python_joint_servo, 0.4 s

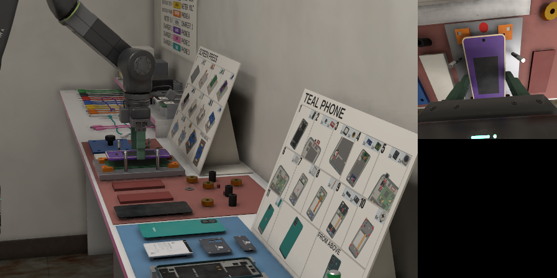R joints -13 36 95 0 49 14, 516 37 54, 0 0 -100, -1 -100 0, 74. Torso joints 354. Base. Camera 206 -1673 498, 27 93 -23, 96 -28 1
arm.servo_j([-0.227, 0.624, 1.657, -0.005, 0.859, 0.244])
arm.gripper.move(0.074)
torso.move(0.354)
base.move(0.000, 0.000, 0.000)

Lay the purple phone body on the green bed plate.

arm.servo_j([-0.224, 0.647, 1.668, -0.005, 0.826, 0.241])
arm.gripper.move(0.068)
